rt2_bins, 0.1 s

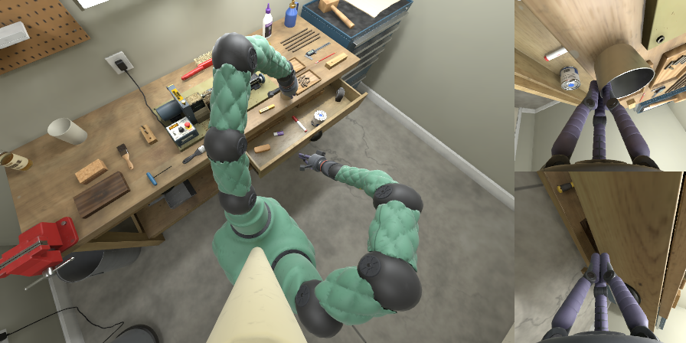R 470 241 27, 0 81 -59, -26 57 78, 2. L 581 492 206, 49 10 -87, -8 99 6, 7. Camera 9 47 904, 22 29 -93, 79 -61 0

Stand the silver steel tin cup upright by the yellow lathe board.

0 128 128 128 128 128 128 255 128 128 126 128 128 128 255
